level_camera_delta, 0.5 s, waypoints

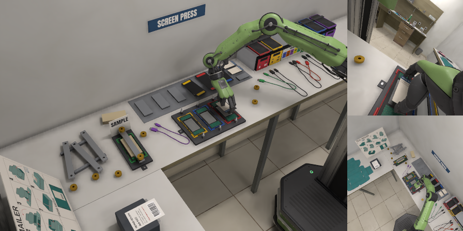R 231 1081 1167, 3 100 -2, 50 -3 -87, 73, tips 15 2 124, 24 89 125, 6 90 125, -10 41 59. Base. Camera 1128, 0 70 71, 100 1 0

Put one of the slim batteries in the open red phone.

R500515501501500503485t500506500i499496500m500498500r500500500 B500500500
